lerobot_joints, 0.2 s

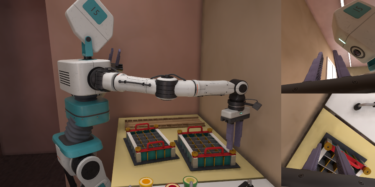R joints 83 72 -84 49 -91 88 73, 432 -666 920, 0 0 -100, -99 10 0, 40. L joints 14 11 -31 139 -49 32 -51, 233 -27 1330, -14 -65 74, -92 36 14, 30. Torso joints 379. Base. Camera -396 -1131 1347, 57 79 -21, 81 -59 -3
{"right_j1.pos": 82.8, "right_j2.pos": 71.8, "right_j3.pos": -84.3, "right_j4.pos": 48.6, "right_j5.pos": -90.8, "right_j6.pos": 87.7, "right_j7.pos": 72.6, "right_grip.pos": 31, "left_j1.pos": 14.3, "left_j2.pos": 11.1, "left_j3.pos": -31.4, "left_j4.pos": 139.2, "left_j5.pos": -49.2, "left_j6.pos": 31.8, "left_j7.pos": -50.9, "left_grip.pos": 24, "t1.pos": 379.2, "forward.pos": 0.0, "left.pos": 0.0, "turn_left.pos": 0.0}

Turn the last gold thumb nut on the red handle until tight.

{"right_j1.pos": 88.8, "right_j2.pos": 72.3, "right_j3.pos": -82.7, "right_j4.pos": 49.0, "right_j5.pos": -94.2, "right_j6.pos": 94.5, "right_j7.pos": 72.5, "right_grip.pos": 31, "left_j1.pos": 14.3, "left_j2.pos": 11.1, "left_j3.pos": -31.4, "left_j4.pos": 139.2, "left_j5.pos": -49.2, "left_j6.pos": 31.7, "left_j7.pos": -50.9, "left_grip.pos": 24, "t1.pos": 379.2, "forward.pos": -0.1, "left.pos": 0.0, "turn_left.pos": 0.0}
